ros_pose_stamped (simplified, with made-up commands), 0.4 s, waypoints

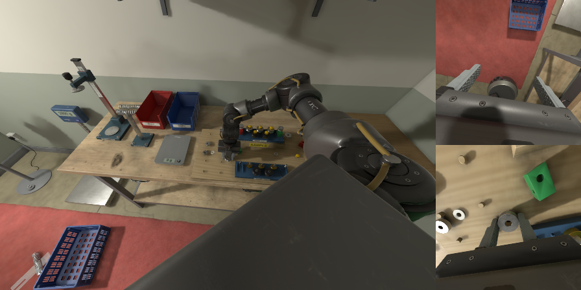R 448 -329 26, 1 0 -100, -62 -79 -1, 39. L 446 759 215, 1 0 -100, 79 -61 1, 110. Base. Head -32 52. Camera 89 -40 697, 54 -33 -78, -54 -84 -1
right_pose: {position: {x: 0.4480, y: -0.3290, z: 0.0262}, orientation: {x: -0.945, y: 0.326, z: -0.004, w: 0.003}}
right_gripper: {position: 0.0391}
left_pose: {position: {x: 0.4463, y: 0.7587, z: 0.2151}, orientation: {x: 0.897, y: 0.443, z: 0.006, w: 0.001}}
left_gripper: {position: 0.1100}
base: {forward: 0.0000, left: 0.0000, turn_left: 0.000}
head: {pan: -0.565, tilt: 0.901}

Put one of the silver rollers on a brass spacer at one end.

right_pose: {position: {x: 0.4432, y: -0.3310, z: 0.0613}, orientation: {x: -0.946, y: 0.325, z: -0.008, w: 0.006}}
right_gripper: {position: 0.0283}
left_pose: {position: {x: 0.4466, y: 0.7586, z: 0.2154}, orientation: {x: 0.896, y: 0.444, z: 0.003, w: -0.001}}
base: {forward: 0.0000, left: 0.0000, turn_left: -0.001}
